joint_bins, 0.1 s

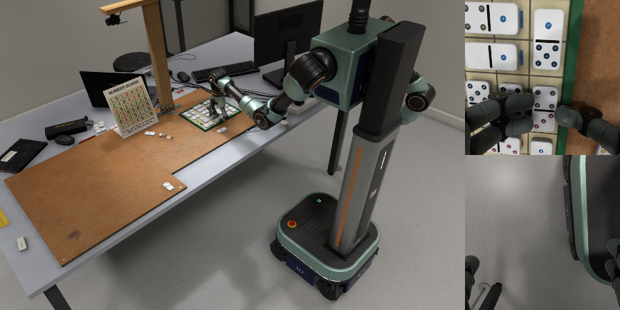R joints -46 10 78 14 -31 -89, 2 -310 447, 0 0 -100, 9 100 0, 126, tips 0 -75 146, 12 74 147, -12 74 147. L joints 29 -3 77 -3 -102 0, 581 218 764, 8 0 -100, -100 1 -8, 18, tips 0 19 130, 12 -15 131, -12 -15 131. Torso joints 656. Base. Camera -588 1181 1793, 57 -51 -64, -69 -73 -3

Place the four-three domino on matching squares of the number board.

128 128 128 128 128 128 255 128 128 128 128 128 128 128 128 128 128 128 129 128 126 128 50 128 129 128 128 126 128 128 126 128 128 128 128 128
